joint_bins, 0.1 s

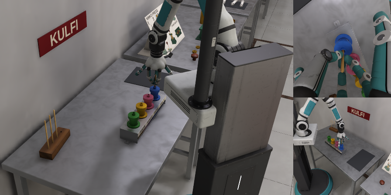R joints -15 28 129 -5 21 -121, 451 98 161, 3 -3 -100, -77 64 -4, 3, tips 0 -9 146, 94 -31 143, 7 8 147, -5 7 147, -102 -33 139. Torso joints 811. Base. Camera -965 883 1123, 74 -39 -55, -44 -90 4

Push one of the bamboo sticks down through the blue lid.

128 128 128 128 128 128 7 128 128 128 128 128 128 128 128 128 128 128 128 128 128 128 128 128 128 128
